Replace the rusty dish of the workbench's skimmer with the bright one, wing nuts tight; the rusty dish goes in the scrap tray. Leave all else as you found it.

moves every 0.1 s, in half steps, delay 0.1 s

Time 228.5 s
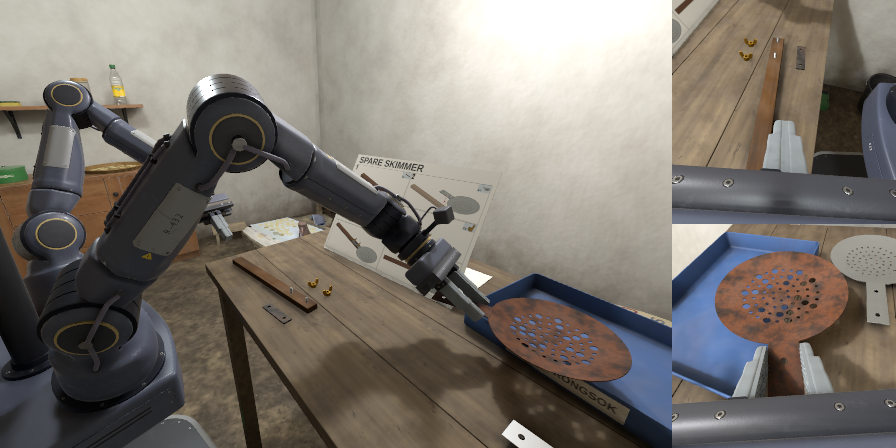C520 R563578359567558454443501418031e470501348 L431573433559557443431500428000e334491460

R598498485501494497500
R597498488501492497500
R592498490499492498500
R584498491499494498500
R561500495502496499500
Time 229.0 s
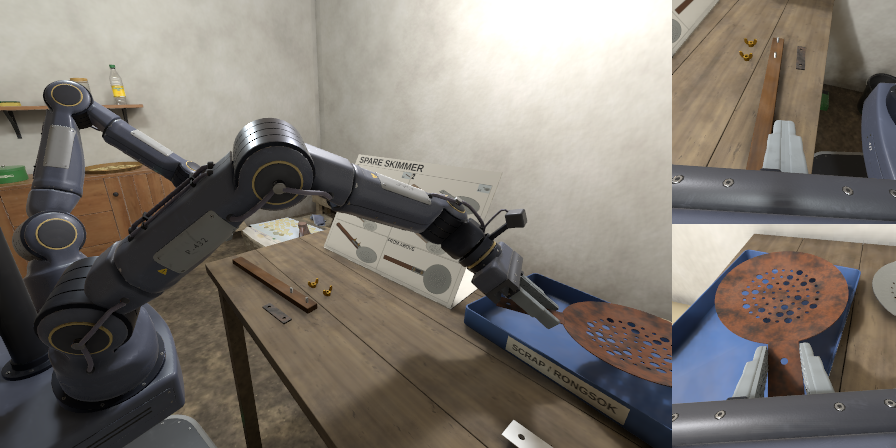C520 R589578354570558457448501415031e481514349 L431573433559557443431500428000e334491460

R538500496
R517496499501498497500
hold
hold
hold
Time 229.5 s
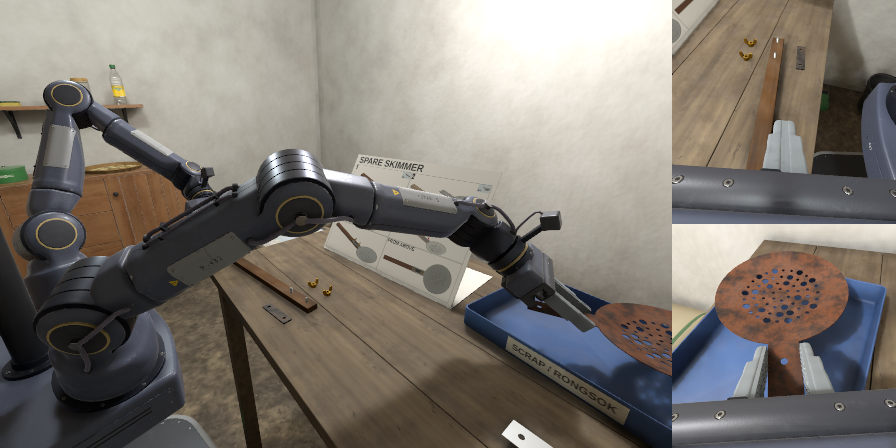C520 R598578353571558459449501414031e486522350 L431573433559557443431500428000e334491460

hold
hold
R497496503
hold
R497496503
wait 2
R497506499
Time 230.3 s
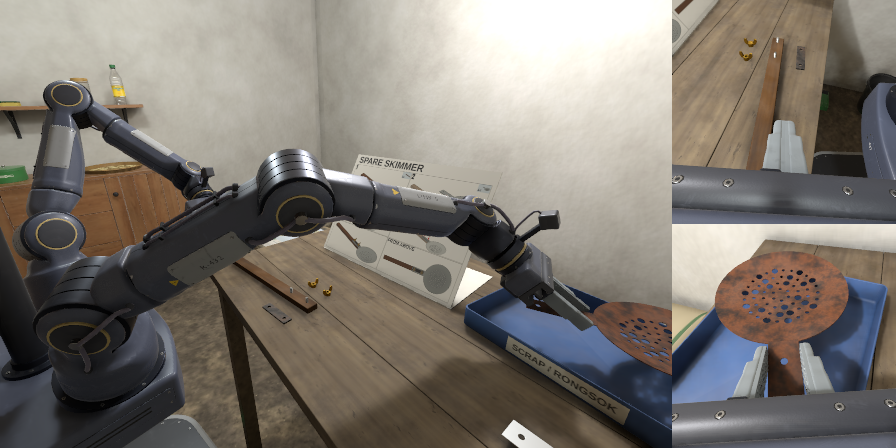C520 R598578354571558459449502414031e486522351 L431573433559557443431500428000e334491460

R497518499
R497534497
R495544498e507518497
R497546497497498499500
R497542497
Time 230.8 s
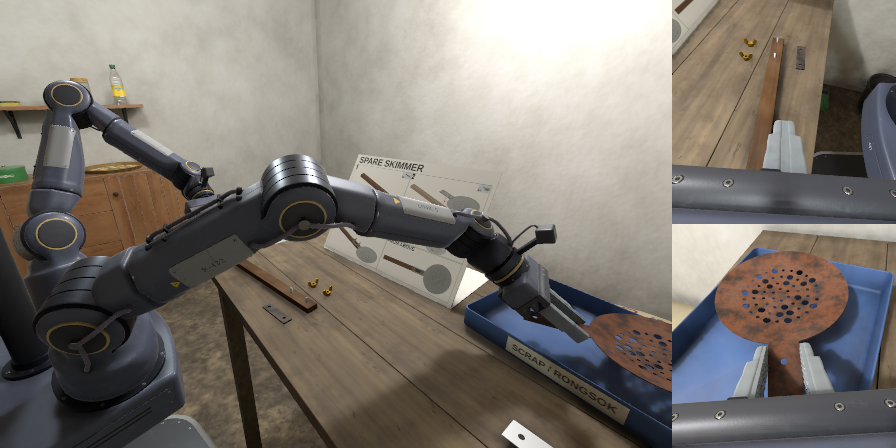C520 R598585354571558459449501414031e487525351 L431573433559557443431500428000e334491460

R496530500
R497516499500500500515
hold
R498500501
hold
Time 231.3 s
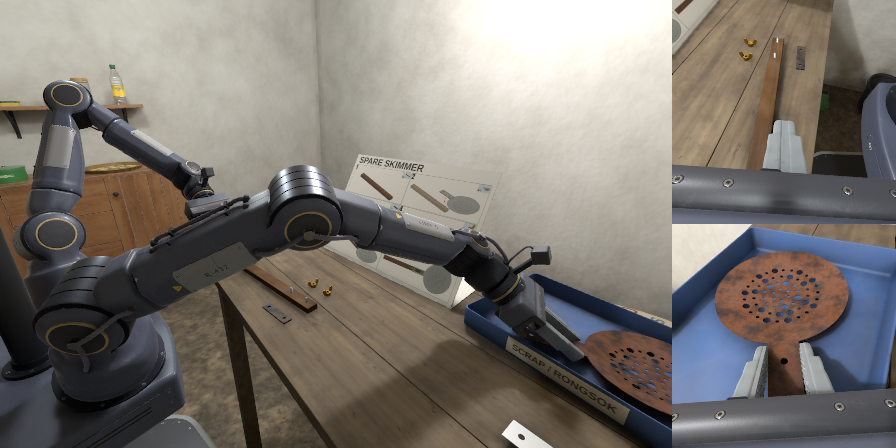C520 R598592353571558460450501413032e489528351 L431573433559557443431500428000e334491460

hold
R497498499
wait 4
R498484501
R497470499
R496448500
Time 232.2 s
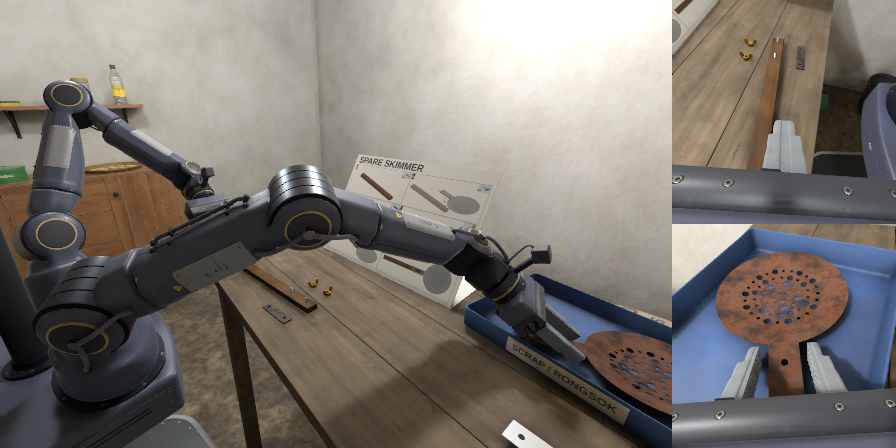C520 R598591353571558460450501413046e489528351 L431573433559557443431500428000e334491460

R492436497
R481438482500506500500
R467454464500510500500
R446476443500516500500
R429492424500520500500
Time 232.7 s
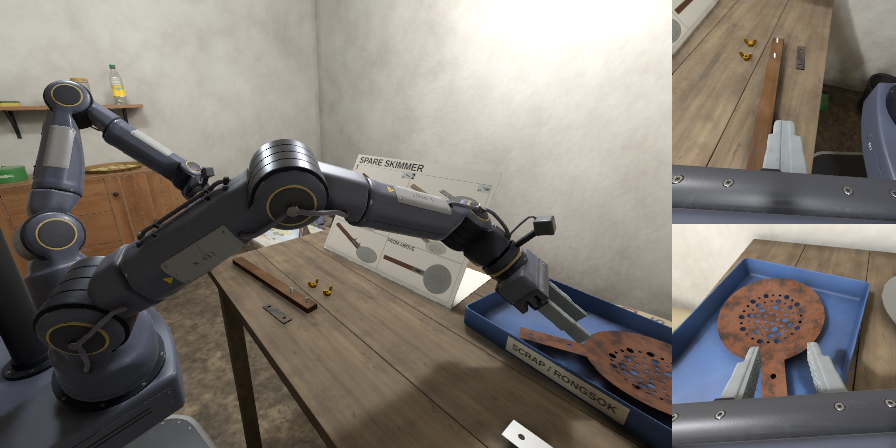C520 R593578348569558456446501416046e484519348 L431573433559557443431500428000e334491460

R422502417500524500500e466454467
R418504414500524500500e466458467
R418504414500526500500e467462471
R419504416498524501500
R423504420498522501500
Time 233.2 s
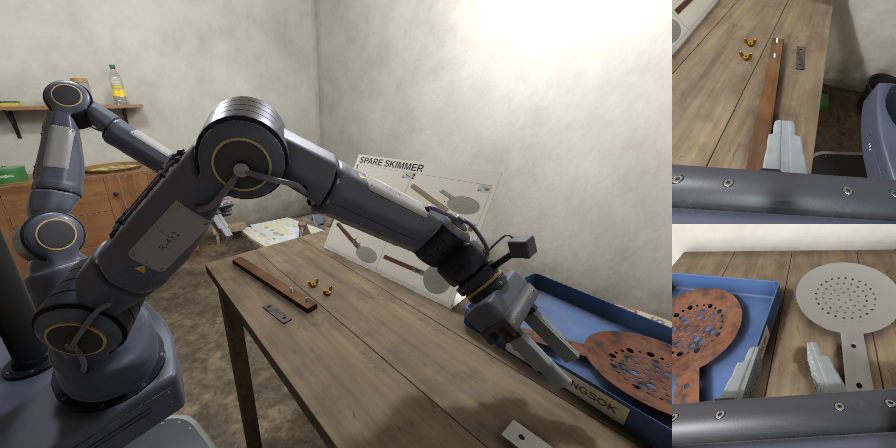C520 R573579327559557443430501429046e475506340 L431573433559557443431500428000e334491460

R432504431501520502500
R451502449501516502500
R469500470500510500500
R485498485
hold
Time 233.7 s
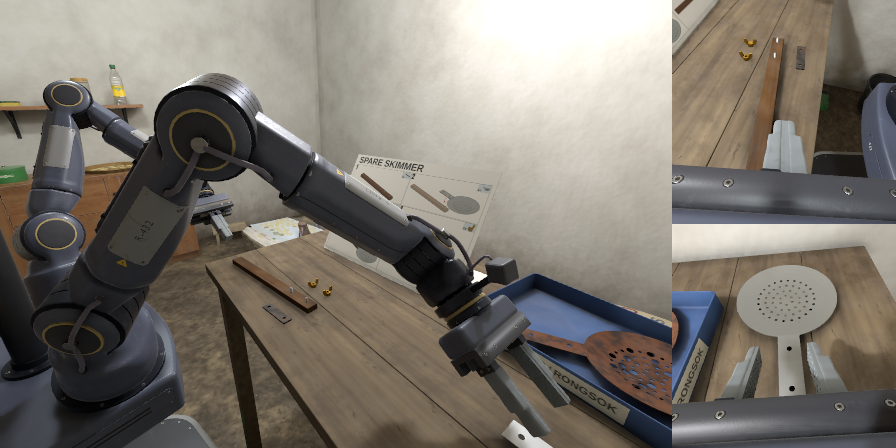C520 R560580313550557435421501439046e469500336 L431573433559557443431500428000e334491460

R497498499
hold
R497500499
R502506495
R508514488498502501500
R514526476
R519536470
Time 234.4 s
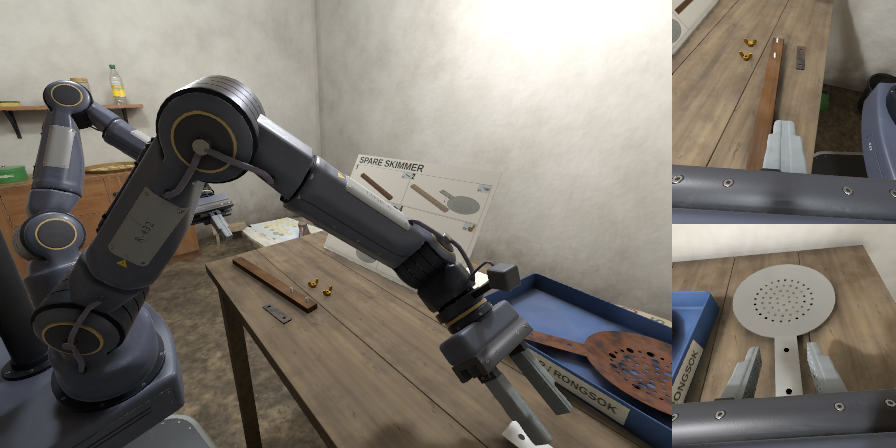C520 R560582312550557435420500439046e470501336 L431573433559557443431500428000e334491460

R519542470
R514538476
R509528485
R503518492
R500510496
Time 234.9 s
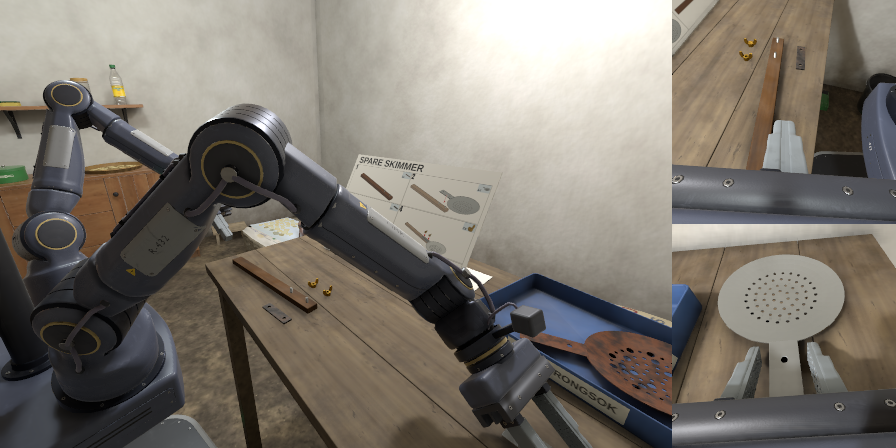C520 R565592305549557434420500440046e476508336 L431573433559557443431500428000e334491460

R499504498
hold
hold
R497498499500500500460
R497498499500500500460
R497498499500500500460
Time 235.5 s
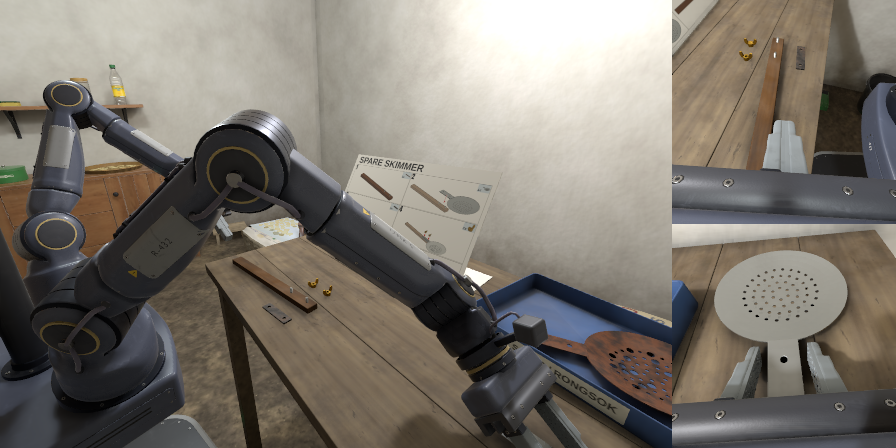C520 R565594305549557434420500440046e477509336 L431573433559557443431500428000e334491460

R498496501500500500460
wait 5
R497498499
hold
hold
hold
R497488499
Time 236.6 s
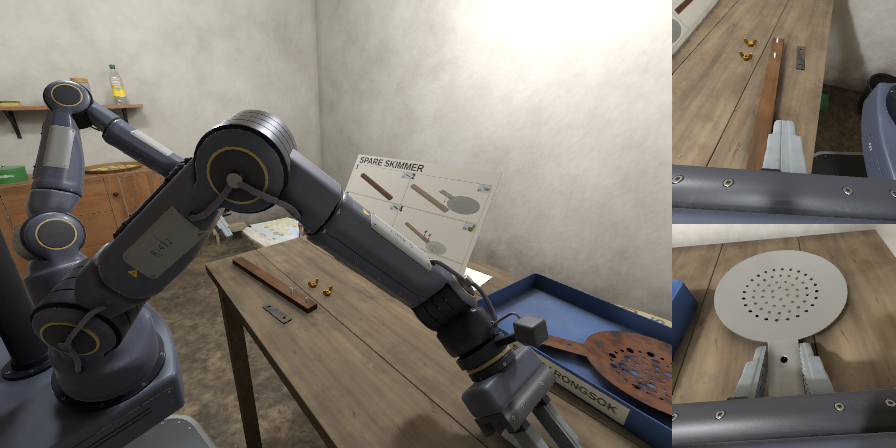C520 R565594305549557434420500440031e477509336 L431573433559557443431500428000e334491460

R497476499
R498460501
R498454501
R498458501
R498472501
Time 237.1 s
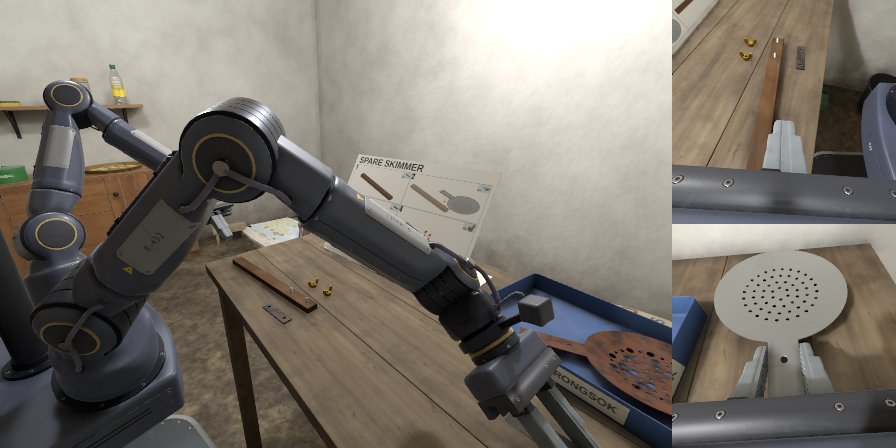C520 R565586305549557435420500440031e474506335 L431573433559557443431500428000e334491460

R498484501
hold
R497496499
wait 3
R497498499
R499498498
hold
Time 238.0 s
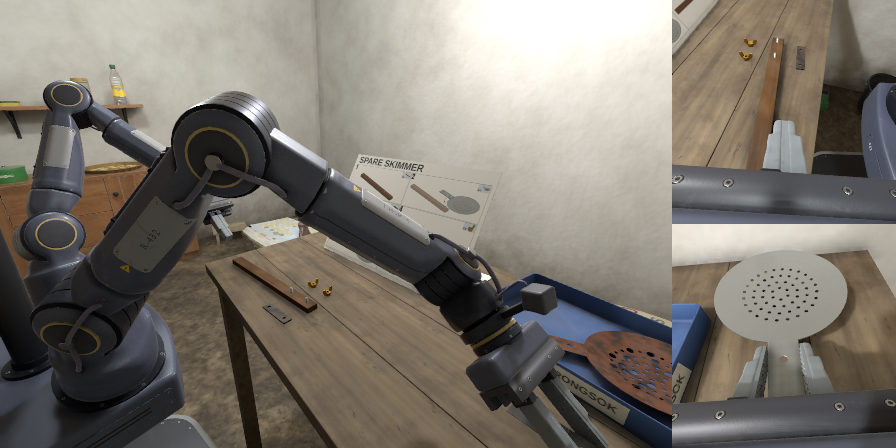C520 R565584305549557435420500440031e473505335 L431573433559557443431500428000e334491460

R497496499
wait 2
R488498507
R477498517e489490496
R457496532500498500500
R441496544500498500500
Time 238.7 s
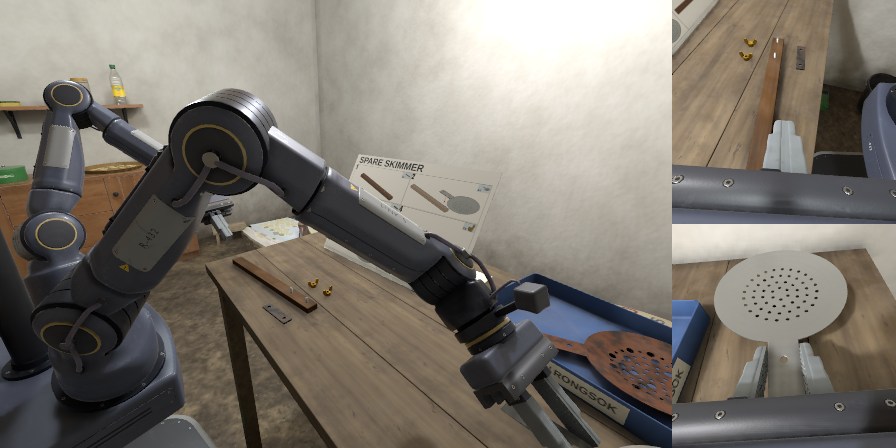C520 R563584306549557435420500440031e472504335 L431573433559557443431500428000e334491460

R428498556
R425498557500498500500
R422498561
R422498561500498500500
R424500560500498500500
